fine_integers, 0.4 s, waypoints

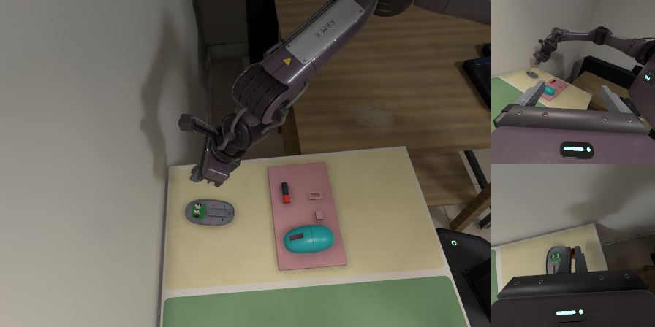R 714 -314 86, 53 -19 -83, -33 -94 0, 7. L 350 132 258, 21 -97 -7, -95 -22 20, 110. Camera 667 124 767, -7 -54 -84, -97 23 -6
71352,-31409,8607,28670,-4828,8849,658,35021,13187,25830,14961,-9724,11827,11000

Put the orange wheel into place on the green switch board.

72427,-29096,7607,28680,-4808,8839,413,35028,13168,25843,14958,-9730,11835,11000
